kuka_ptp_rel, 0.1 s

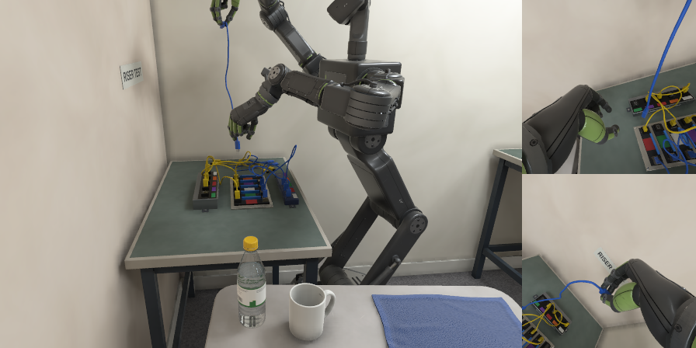R joints 142 22 -90 80 93 -92 48, 476 -76 617, 20 -10 -97, 97 12 19, 4, tips 15 37 124, 24 56 125, 6 55 126, -10 43 56, -22 42 51. L joints 89 52 -80 124 -116 70 -98, 465 110 278, 0 -34 -94, -100 0 0, 16, tips 15 -25 124, 15 -69 125, 6 -43 74, -10 -41 66, -21 -39 59. Torso joints 456. Base. Camera 695 1154 553, -25 -90 -35, -96 27 -1

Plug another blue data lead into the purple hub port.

R: GRIP(0.0)
L: GRIP(15.7)
